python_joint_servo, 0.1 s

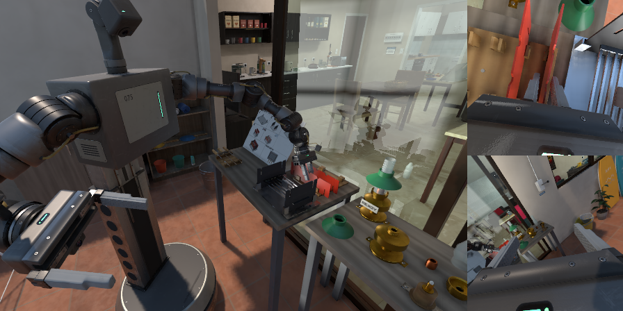R joints -33 58 54 140 -40 -10 -82, 444 -431 391, 93 32 -17, 28 -94 -21, 110. L joints 82 35 -120 55 -28 19 -98, 703 359 55, 35 -31 -88, -67 -74 0, 23. Torso joints 780. Base. Camera 683 -586 634, -33 83 -45, 94 34 -4
right.servo_j([-0.576, 1.009, 0.943, 2.440, -0.691, -0.179, -1.423])
right.gripper.move(0.110)
left.servo_j([1.423, 0.613, -2.098, 0.958, -0.486, 0.334, -1.711])
left.gripper.move(0.023)
torso.move(0.780)
base.move(0.000, 0.000, 0.000)

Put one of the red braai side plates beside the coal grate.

left.servo_j([1.424, 0.617, -2.098, 0.967, -0.487, 0.330, -1.711])
left.gripper.move(0.000)
